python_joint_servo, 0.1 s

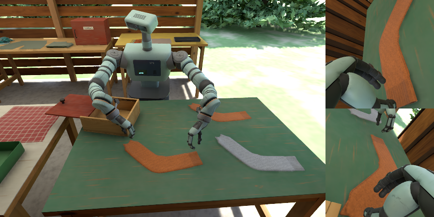R joints 85 27 -37 51 106 -87 -1, 673 -40 75, -13 8 -99, 51 86 0, 29, tips 13 18 104, 18 60 105, 4 60 105. L joints 73 45 -25 57 92 -82 -20, 725 285 69, 19 15 -97, -63 78 0, 30, tips 13 -18 104, 18 -61 105, 4 -61 105. Torso joints 151. Base. Camera 1343 153 670, -84 -3 -55, -4 100 0
right.servo_j([1.486, 0.472, -0.651, 0.887, 1.858, -1.522, -0.017])
right.gripper.move(0.029)
right.move_thumb(0.013, 0.018, 0.104)
right.move_index(0.018, 0.060, 0.105)
right.move_middle(0.004, 0.060, 0.105)
left.servo_j([1.268, 0.794, -0.432, 0.995, 1.612, -1.423, -0.358])
left.gripper.move(0.030)
left.move_thumb(0.013, -0.018, 0.104)
left.move_index(0.018, -0.061, 0.105)
left.move_middle(0.004, -0.061, 0.105)
torso.move(0.151)
base.move(0.000, 0.000, 0.000)

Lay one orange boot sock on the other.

right.servo_j([1.465, 0.437, -0.647, 0.825, 1.827, -1.477, -0.101])
right.gripper.move(0.030)
left.servo_j([1.271, 0.755, -0.431, 0.907, 1.584, -1.368, -0.440])
left.gripper.move(0.031)
left.move_thumb(0.013, -0.017, 0.104)
